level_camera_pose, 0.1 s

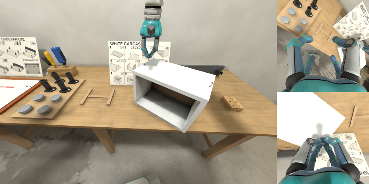R 48 154 415, -1 100 0, -62 -1 78, 0, tips 0 -5 122, 6 0 122, 0 8 122, -8 0 122. L -371 41 224, 9 82 57, 12 -57 81, 70, tips 0 41 123, 42 0 123, 0 -42 123, -41 0 123. Base. Head -15 42. Camera 427, 0 67 74, 100 0 0
R512538354499600500438499578000t500500500i500500500m500500500r500500500 L407510306509582557512443581070t500500500i500500500m500500500r500500500 B500500500 E500500

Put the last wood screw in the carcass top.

R512539354499600501438499578000t500506496i493500496m500491495r507500496 E501500
